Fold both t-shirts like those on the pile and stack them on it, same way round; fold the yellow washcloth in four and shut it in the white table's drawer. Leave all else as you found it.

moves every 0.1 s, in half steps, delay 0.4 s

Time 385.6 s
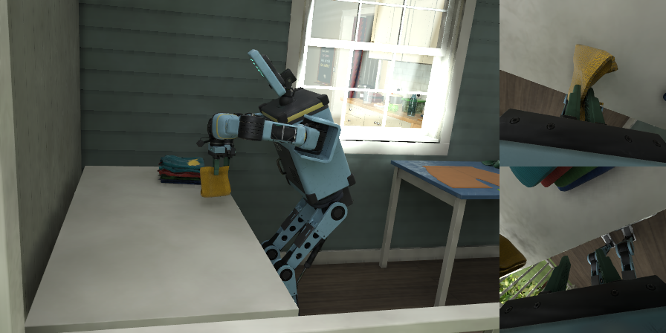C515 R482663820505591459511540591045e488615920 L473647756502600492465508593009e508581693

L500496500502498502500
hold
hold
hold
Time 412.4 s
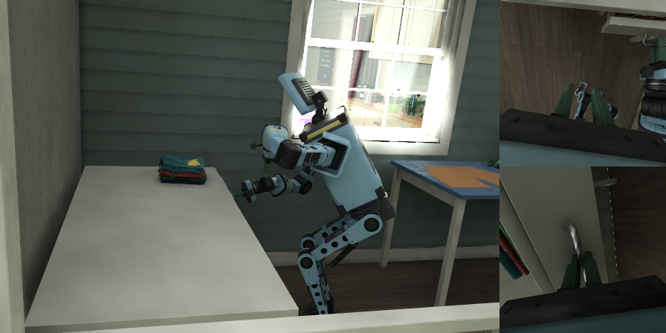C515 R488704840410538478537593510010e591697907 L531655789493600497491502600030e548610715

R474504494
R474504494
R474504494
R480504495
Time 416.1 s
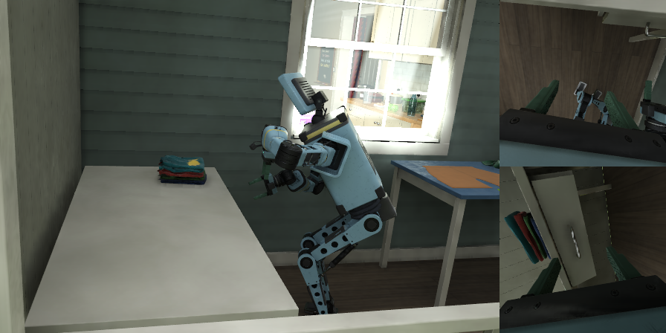C515 R517696853410538478537593509080e613700922 L530656789494600498491501600080e548610714

L502500502
L502498502
hold
hold
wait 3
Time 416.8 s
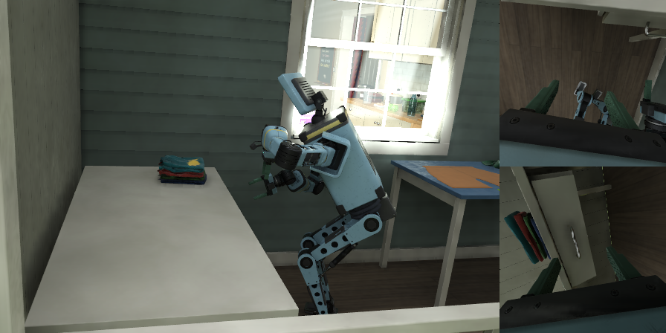C515 R517696853410538478537593509080e613700922 L531656789494600498491501600080e548610715

hold
hold
hold
hold
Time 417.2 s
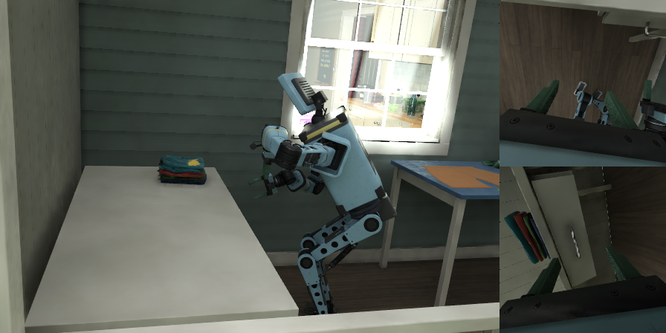C515 R517696853410538478537593509080e613700922 L531656789494600498491501600080e548610715

hold
hold
hold
hold
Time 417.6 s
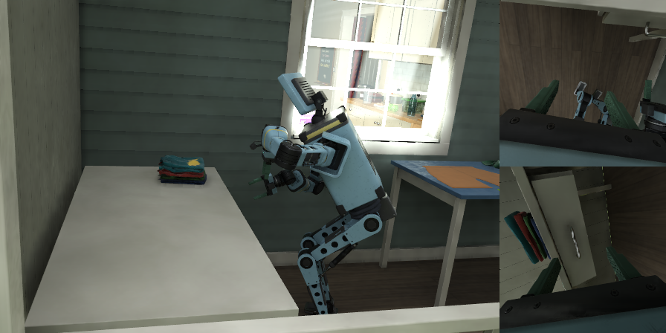C515 R517696853410538478537593509080e613700922 L531656789494600498491501600080e548610715

done
